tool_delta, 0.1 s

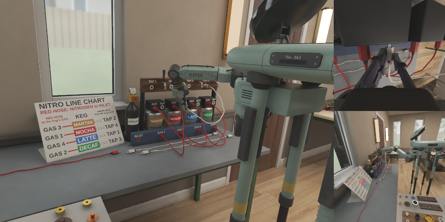R 124 312 1349, 31 89 34, 78 -44 44, 19. Base. Camera 1271, 1 25 97, 100 -5 0

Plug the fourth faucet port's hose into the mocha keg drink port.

R507500501500501500481 B500500500
